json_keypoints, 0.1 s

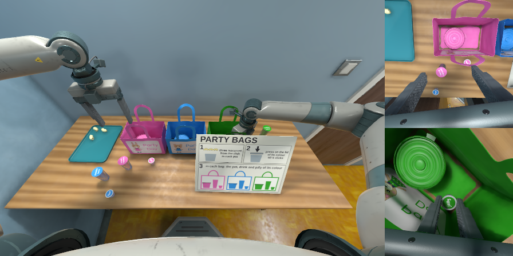R 547 -253 49, 0 0 -100, 57 -82 0, 32. L 495 309 288, 0 0 -100, 16 -99 0, 98. Base. Head 0 49. Camera 134 0 661, 66 0 -75, 0 -100 0
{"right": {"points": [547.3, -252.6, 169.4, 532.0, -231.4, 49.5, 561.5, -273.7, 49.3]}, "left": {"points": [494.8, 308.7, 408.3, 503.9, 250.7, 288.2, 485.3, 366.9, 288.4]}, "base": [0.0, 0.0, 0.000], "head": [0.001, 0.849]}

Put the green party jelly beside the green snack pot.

{"right": {"points": [546.3, -252.2, 157.6, 527.6, -225.1, 37.5, 565.7, -279.6, 37.7]}, "left": {"points": [494.6, 308.7, 408.3, 503.7, 250.7, 288.2, 485.2, 366.9, 288.3]}, "base": [0.2, 0.0, 0.000]}
